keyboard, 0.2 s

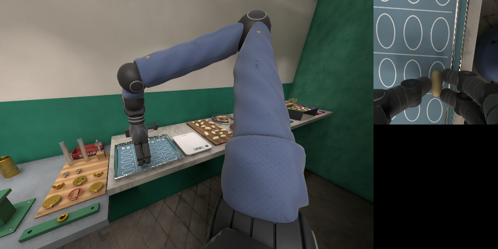R -198 359 462, 0 100 0, 46 0 -89, 11, tips 0 -17 177, 15 17 178, -15 17 178. Base. Head -56 22. Camera 406, 0 38 92, 100 0 0

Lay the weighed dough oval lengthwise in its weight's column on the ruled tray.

> f2 x11
